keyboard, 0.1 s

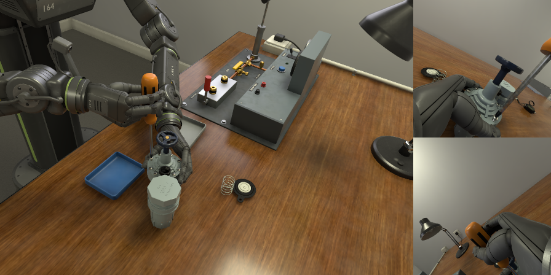R -54 319 461, 81 11 58, 59 -5 -81, 11, tips 13 29 103, 20 52 104, 6 53 104, -9 36 48, -18 35 43. L -33 496 429, -39 31 -87, -91 1 42, 71, tips 12 1 104, 18 -86 105, 3 -79 106, -11 -77 103, -23 -77 90. Camera 566, 8 67 74, 99 -12 0

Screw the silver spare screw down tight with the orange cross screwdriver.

R> s1 e5 x11 L> x15
